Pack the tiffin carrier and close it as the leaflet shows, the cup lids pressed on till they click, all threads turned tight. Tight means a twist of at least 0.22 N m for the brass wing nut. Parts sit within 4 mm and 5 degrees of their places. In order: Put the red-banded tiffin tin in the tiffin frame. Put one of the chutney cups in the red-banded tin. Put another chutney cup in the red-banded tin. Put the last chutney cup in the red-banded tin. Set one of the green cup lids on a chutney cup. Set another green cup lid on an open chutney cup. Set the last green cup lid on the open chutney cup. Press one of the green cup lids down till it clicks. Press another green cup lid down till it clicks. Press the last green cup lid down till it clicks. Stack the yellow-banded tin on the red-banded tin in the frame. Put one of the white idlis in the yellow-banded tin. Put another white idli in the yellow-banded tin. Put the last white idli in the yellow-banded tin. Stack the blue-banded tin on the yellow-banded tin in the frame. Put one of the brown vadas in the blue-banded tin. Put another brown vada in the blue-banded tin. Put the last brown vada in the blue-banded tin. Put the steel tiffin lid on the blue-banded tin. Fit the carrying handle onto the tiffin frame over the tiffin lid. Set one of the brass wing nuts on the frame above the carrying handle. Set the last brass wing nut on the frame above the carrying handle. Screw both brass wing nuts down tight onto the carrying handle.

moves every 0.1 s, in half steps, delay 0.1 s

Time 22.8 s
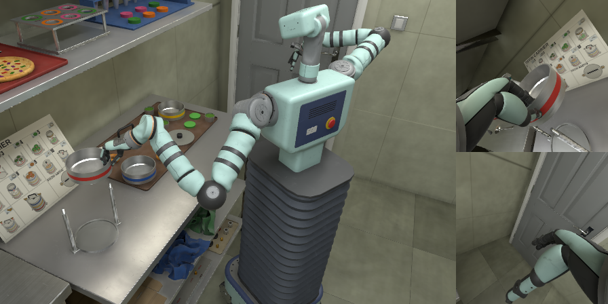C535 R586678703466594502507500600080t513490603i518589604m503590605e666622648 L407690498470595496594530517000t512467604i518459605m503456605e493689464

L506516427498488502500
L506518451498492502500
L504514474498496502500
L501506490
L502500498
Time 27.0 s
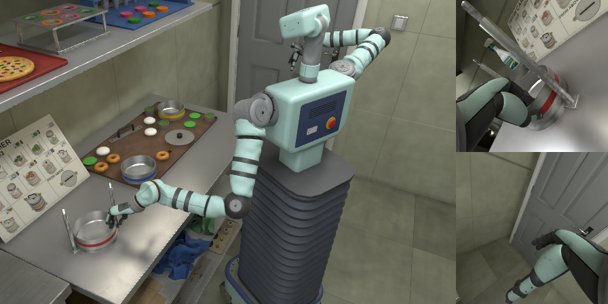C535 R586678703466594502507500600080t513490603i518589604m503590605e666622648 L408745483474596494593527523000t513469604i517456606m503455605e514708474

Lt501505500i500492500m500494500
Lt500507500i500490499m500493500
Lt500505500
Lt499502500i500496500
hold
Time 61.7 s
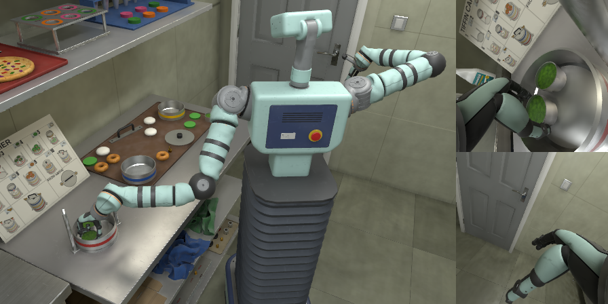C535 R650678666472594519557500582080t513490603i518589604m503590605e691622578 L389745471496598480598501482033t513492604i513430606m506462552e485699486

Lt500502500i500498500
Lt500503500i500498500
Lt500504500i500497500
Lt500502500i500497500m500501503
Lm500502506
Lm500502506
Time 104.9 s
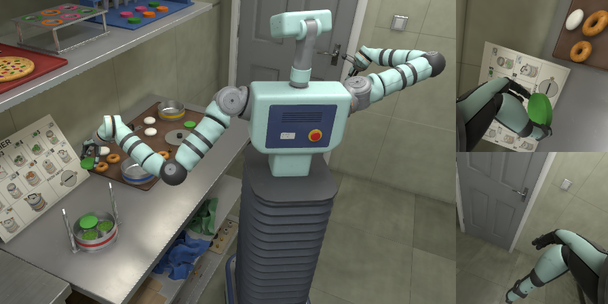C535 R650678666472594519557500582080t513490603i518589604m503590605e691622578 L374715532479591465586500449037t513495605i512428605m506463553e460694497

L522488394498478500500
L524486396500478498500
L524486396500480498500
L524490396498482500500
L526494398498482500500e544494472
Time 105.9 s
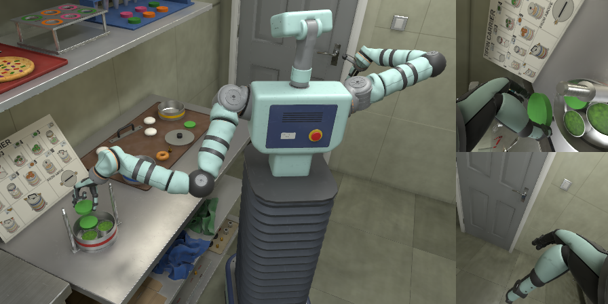C535 R650678665472594520557500582080t513490603i518589604m503590605e691622578 L388720477492591460598500481037t513495605i512428605m506463553e484691480

L508572473
L505552484
L503530492
L502512496
L500502500
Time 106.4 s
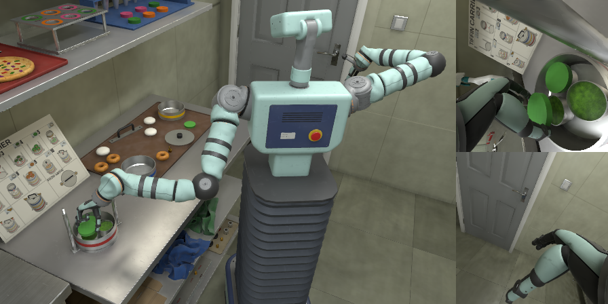C535 R650678666472594519557500582080t513490603i518589604m503590605e691622578 L389735470493591460598500482037t513495605i512428605m506463553e487696483

hold
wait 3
L498496502
L498496504
hold
hold
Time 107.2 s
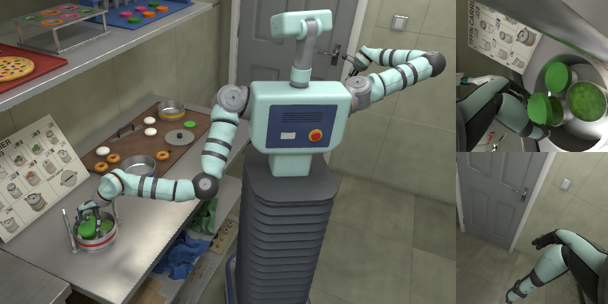C535 R650678665472594520557500582080t513490603i518589604m503590605e691622578 L389735471493591460598500482037t513495605i512428605m506463553e487696483

Lt499489499i501512499
hold
L500502500
L500508500
L500516502
L500522502
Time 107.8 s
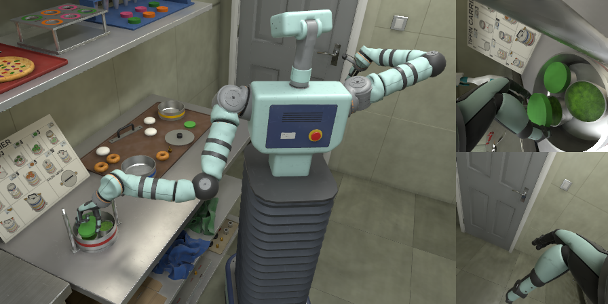C535 R650678665472594520557500582080t513490603i518589604m503590605e691622578 L389737471493591460598500482037t511495604i513429605m506463553e487696483

L500520502t501488500i501510500
L500514502
L500506500
hold
hold
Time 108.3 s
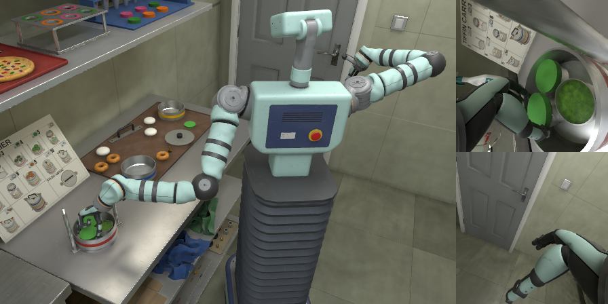C535 R650678666472594519557500582080t513490603i518589604m503590605e691622578 L389742471493591460598500482037t512495604i513428606m506463553e487698485

L500502502
L502508502
L502510502
L500508502t501492500i500509500
Lt500497500i500503500
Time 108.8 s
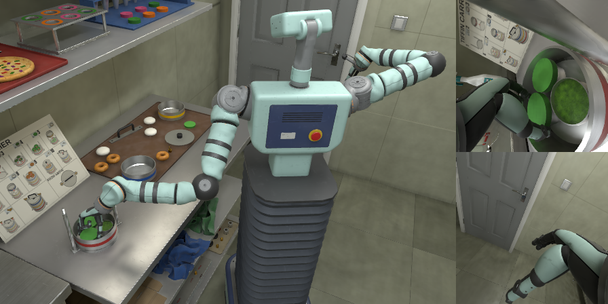C535 R650678666472594519557500582080t513490603i518589604m503590605e691622578 L389744471493591460598500482037t512495604i513428606m506463553e487698485

Lt500501500i500499500
Lt500501500i500499500
Lt500502500i500498500
Lt500502500i500498500
Lt500503500i500497500
Lm500500501
Li500498500m500501505
Lt501500500
Lm500500505
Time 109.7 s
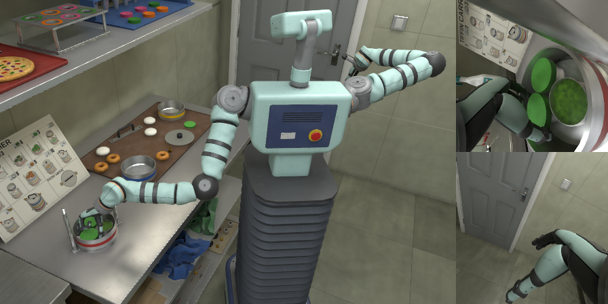C535 R650678666472594520557500582080t513490603i518589604m503590605e691622578 L389744471493591460598500482043t512499604i513423606m506463554e487699485

Lm500500505
Lm500500505
L500496502
L500486502
L500472500
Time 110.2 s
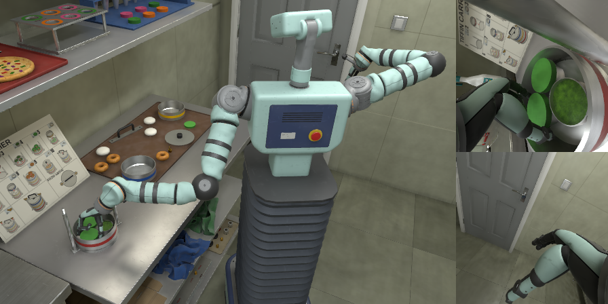C535 R650678666472594520557500582080t513490603i518589604m503590605e691622578 L389744471493591460598500482043t513499604i513423606m506464562e487699485

L500446502e501490490
L498424506t500503500i500497500
L491410519t500504500i500495500
L487404537
L487418561500502500500
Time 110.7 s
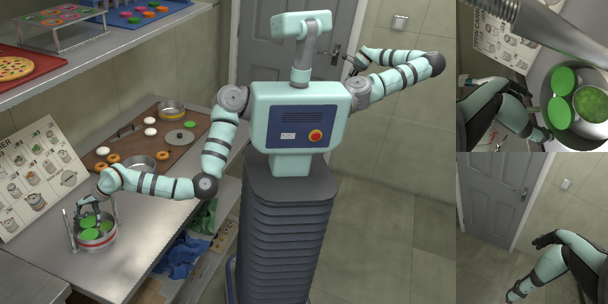C535 R650678665472594520557500582080t513490603i518589604m503590605e691622578 L388728473493591460598500482046t512501604i512420606m506463562e486694482

L487438583502506500500
L492462599504510500500
L500480604504514498500e478512520
L509492608504516498500
L513498609506518500500
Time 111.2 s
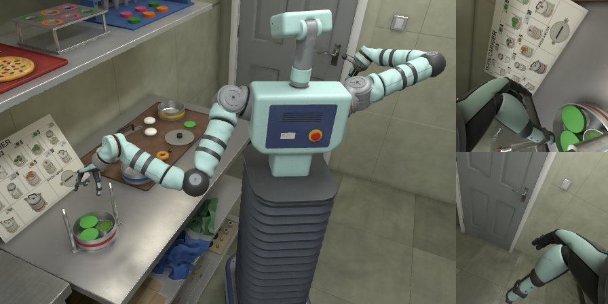C535 R650678666472594520557500582080t513490603i518589604m503590605e691622578 L386713496490592462597500475050t512503604i512418606m506463562e479692483

L517504607508522497500
L520506605508524497500
L522508605506526498500
L522510605506526496500e484520527
L524512604508528495500e484522531
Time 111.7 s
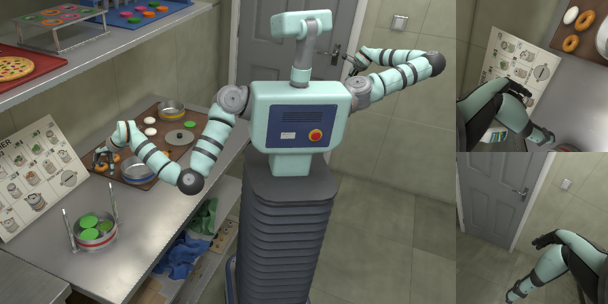C535 R650678666472594519557500582080t513490603i518589604m503590605e691622578 L391715526484594469589500455050t512503604i512418606m506463562e475696489

L528512604508530495500
L530510602508530495500
L532510600508530495500
L536508599508530495500
L536508599508528495500e479516538
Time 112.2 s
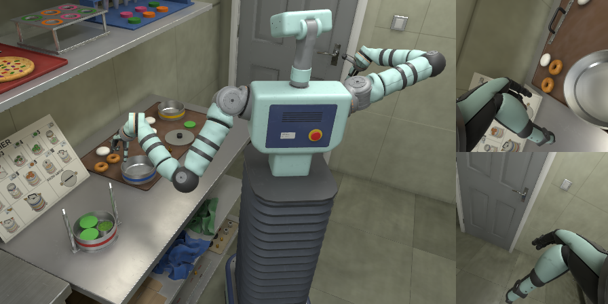C535 R650678666472594519557500582080t513490603i518589604m503590605e691622578 L399719555481596480573501432050t512503604i512418606m506463562e470701497

L538508597505526494500e477518544
L542506597505526494500e478514546
L544506597505524494500e478512548
L544506597505522494500e478512554
L546506595505522492500e479514558
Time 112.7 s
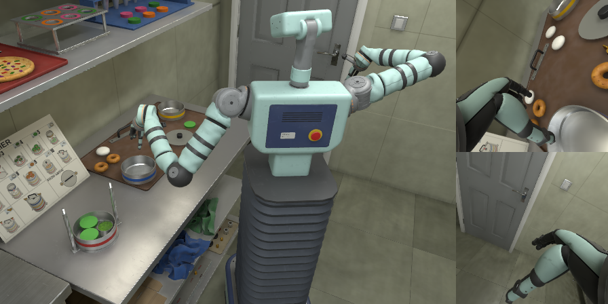C535 R650678666472594519557500582080t513490603i518589604m503590605e691622578 L410722583482598490554501416050t512503604i512418606m506463562e463705510

L550504594503520492500e481512562
L550504594504518494500e483512566
L550504594504516494500e488512569
L552504592503516492500e492512571
L552502592503514492500
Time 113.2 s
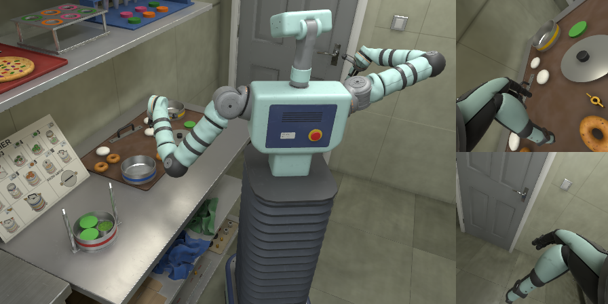C535 R650678666472594519557500582080t513490603i518589604m503590605e691622578 L423724611487599495538500408049t512503604i512418606m506463562e458709528

L551504590504514494500
L551506590504514494500
L553506590502514494500
L553506590502514494500e517502581
L553508590504514494500e523502580
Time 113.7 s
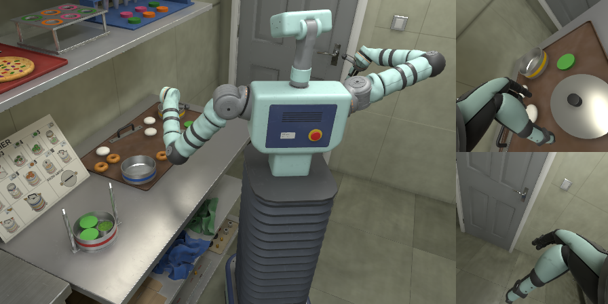C535 R650678666472594519557500582080t513490603i518589604m503590605e691622578 L438726637493600498525499403049t512503604i512418606m506463562e458710549

L553510590504514494500
L551516590502514494500
L549524586502512494500
L542536573504510496500
L533542558
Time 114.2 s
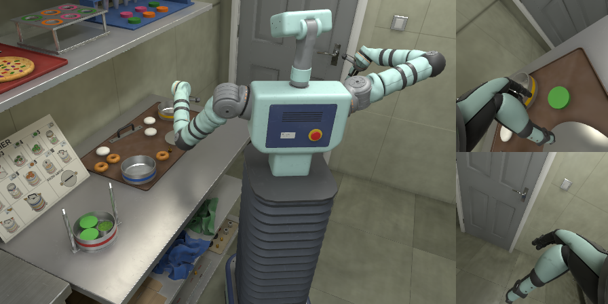C535 R650678666472594519557500582080t513490603i518589604m503590605e691622578 L453731663499600499512499401049t512503604i512418606m506463562e464708571

L519534537502502500500
L510520519
L503508508
L500502500
hold
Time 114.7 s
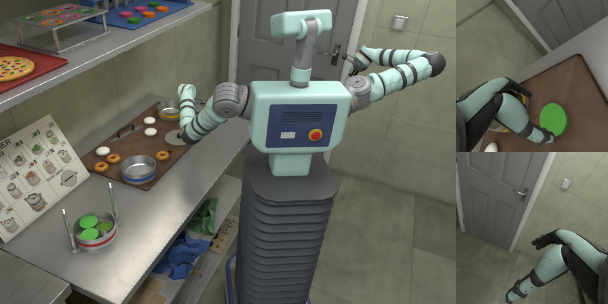C535 R650678666472594519557500582080t513490603i518589604m503590605e691622577 L458739673499600499509500400049t512503604i512418606m506463562e468707579

hold
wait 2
L498498496
L498498494
hold
hold
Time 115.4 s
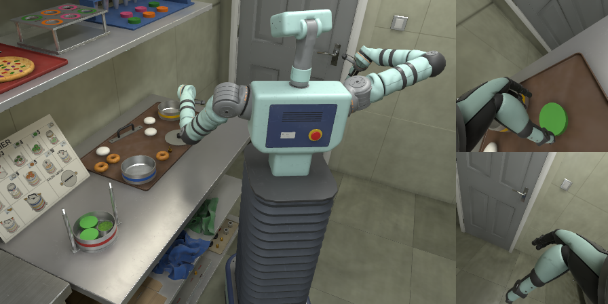C535 R650678666472594519557500582080t513490603i518589604m503590605e691622578 L458740673499600500509500400049t512503604i512418606m506463562e468708578

hold
L500506498
L500516498
L500528498
L500538498500502498500
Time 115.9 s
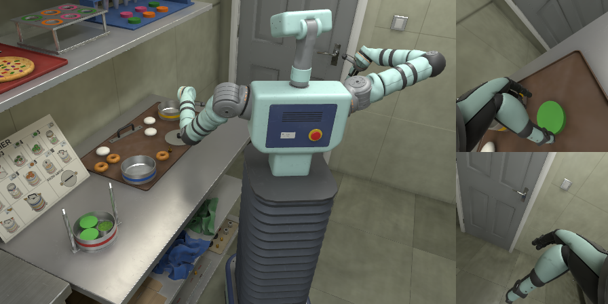C535 R650678666472594519557500582080t513490603i518589604m503590605e691622578 L458742673499600500509500400049t512503604i512418606m506463562e468708578

L500536498
L500530498
L500520498
L500510498
hold
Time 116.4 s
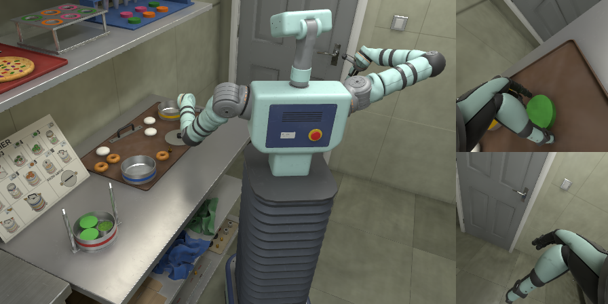C535 R650678666472594519557500582080t513490603i518589604m503590605e691622578 L458751673500600500508499400049t512503604i512418606m506463562e469709578

hold
Lt500496500i500502500
Lt500494500i500504500
Lt500494500
Lt500494500i500504500
Lt500495500i500504500
Lt500495500
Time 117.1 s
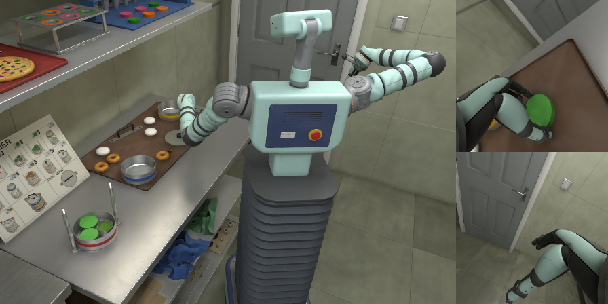C535 R650678666472594519557500582080t513490603i518589604m503590605e691622578 L458752673500600500508500400041t513497604i513422606m506463562e470709578

Lt500496500i500503500
Lt500498500i500501500
Lt500494500i500506500m500500499
Lt501490500i501510500m500500497
Li501511500
